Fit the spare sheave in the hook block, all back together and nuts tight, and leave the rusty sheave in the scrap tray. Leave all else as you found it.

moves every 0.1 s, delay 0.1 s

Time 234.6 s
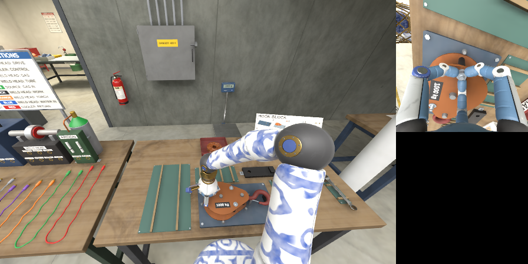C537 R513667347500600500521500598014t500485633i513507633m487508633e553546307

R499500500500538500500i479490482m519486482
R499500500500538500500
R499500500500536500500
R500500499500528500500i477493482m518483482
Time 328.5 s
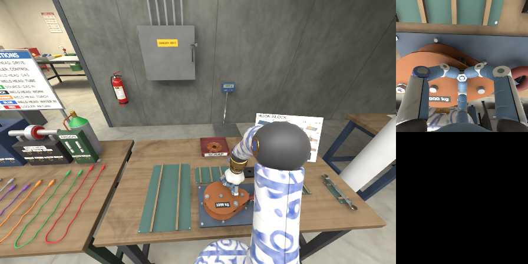C537 R546667359500600500586500450012t500486631i512507631m488508632e539544305

hold
R499500500i492497495
R500500500500500500500
hold
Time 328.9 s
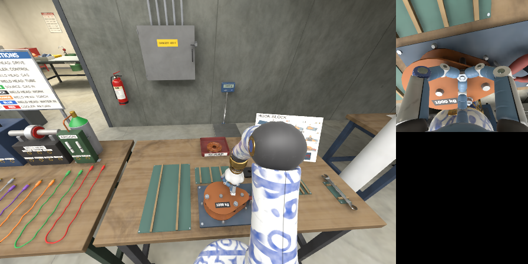C537 R546667359500600500580500439012t500486631i512508632m488508632e538544305

hold
hold
R500500500500500500500
hold
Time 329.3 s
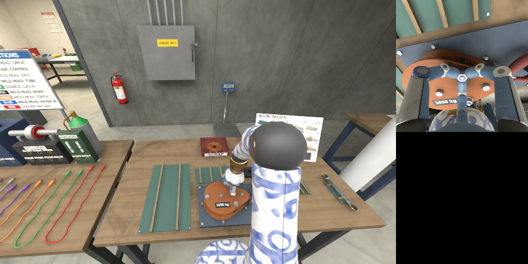C537 R546667359500600501579501439012t500486631i512508631m488508632e539543305

hold
hold
Ri494496496
R499499500500497500500t500502499i497498498m503498498
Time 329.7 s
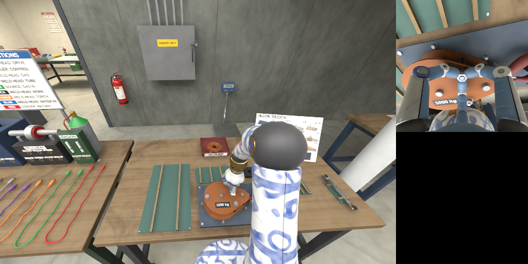C537 R546667359500600501579501438012t500486631i512508631m488508631e539543305

R498499500499493499500t500499500i499500500m501500500
R498499500499486499500i501501500m499500500
R499500500500477500500t500498500i501501500m499501500
R500500500500462500500t500497500i502500499m498501499
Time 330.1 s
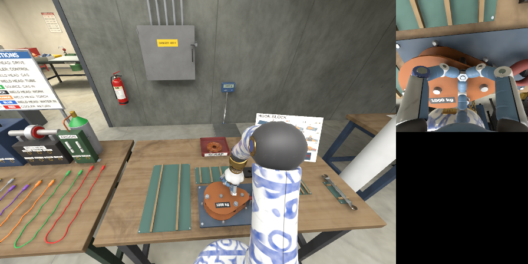C537 R546667359500600500587500451015t500485631i513510632m486508632e539543305

R500500500500448500500t500496500i503500499m497502500
R500500500500441500500m497502500
R500500500501440500500
R500500500501440500500
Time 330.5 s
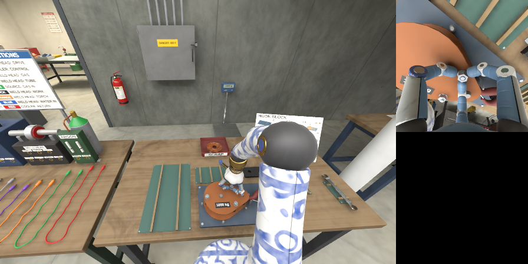C537 R545667359500600500597500525022t500481631i516510631m483510632e543544305

R501499500500439499500t500499501i501501501
R501499500500440499500
R500500500500441500500m500500501e518502500
R500500500500440500500
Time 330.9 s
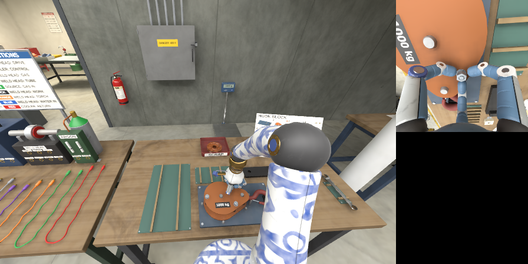C537 R546667359501600500540500592024t500480632i517510632m483510632e548544304

R501500500500440500500
R500500500500440500500
R500500500500440500500
R500500500500440499500
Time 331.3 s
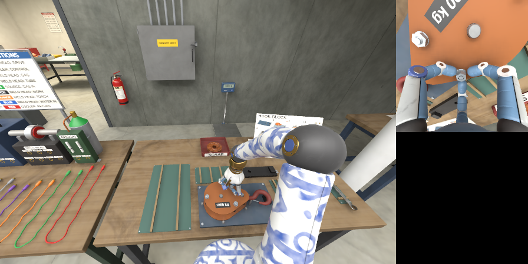C537 R545667359500600500454500589024t500480632i517510632m483511633e556545304

R500499500500440499500
R500499500500440500500e521507499
R501500500500441500500
R501500500500440500500
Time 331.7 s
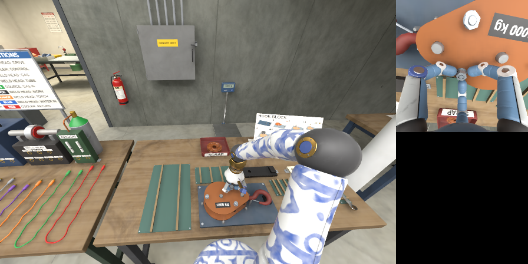C537 R546667360500600500402500519024t500480632i517510632m483511633e563547304

R500500499500440500500
R500500499500441500500
R500500500500440499500
R500500500500440499500
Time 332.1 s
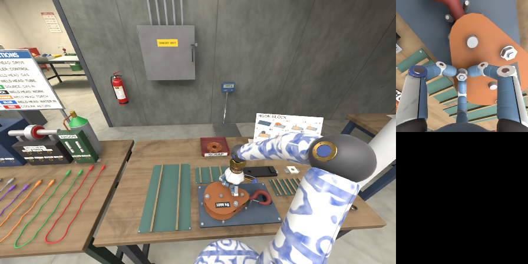C537 R546667359500600500423500436024t500480632i517510632m483511633e572550304

R500500500500440500500e525515501
R500500500500440500500
R501500500500444500500
R500500500500465500500
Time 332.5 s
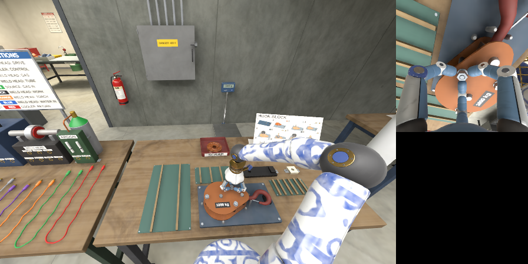C537 R545667359501600500503500400024t500480632i517510632m483511633e581556304

R500500500500488500500
hold
hold
R500500499500503500500t500503500i498498500m502498500
